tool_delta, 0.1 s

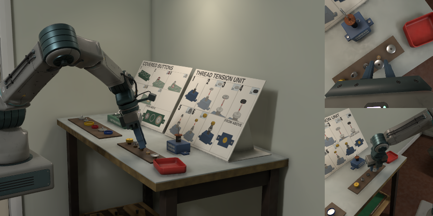R -67 423 1559, 33 94 1, -2 1 -100, 28. Camera 469, 0 19 98, 100 0 0

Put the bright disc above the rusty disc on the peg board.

R503500502500500500497
